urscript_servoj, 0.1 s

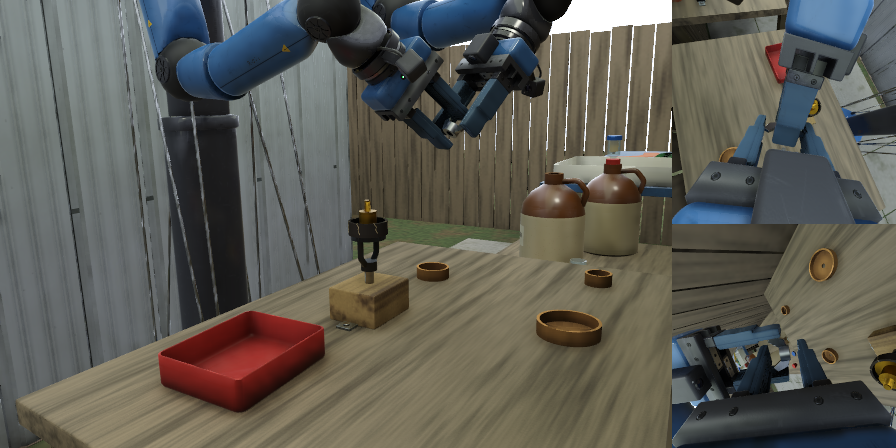R joints 3 11 94 46 -83 -154, 574 -79 277, 32 70 -64, -27 -58 -77, 37. L joints -15 40 53 40 -98 -92, 581 -70 281, -27 -59 -76, -92 38 3, 51. Torso joints 840. Base. Camera 955 -736 303, -66 73 -20, 75 66 -4
servoj([0.0437, 0.1950, 1.6331, 0.7948, -1.4537, -2.6894]) # right
rq_move(153) # right
servoj([-0.2688, 0.7012, 0.9261, 0.6992, -1.7181, -1.6074]) # left
rq_move(118) # left
set_torso([0.840])
set_base([0.000, 0.000, 0.0000])

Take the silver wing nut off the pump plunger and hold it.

servoj([0.0655, 0.1893, 1.6650, 0.8001, -1.4860, -2.6866]) # right
rq_move(133) # right
servoj([-0.2692, 0.6999, 0.9282, 0.6994, -1.7193, -1.6059]) # left
rq_move(144) # left
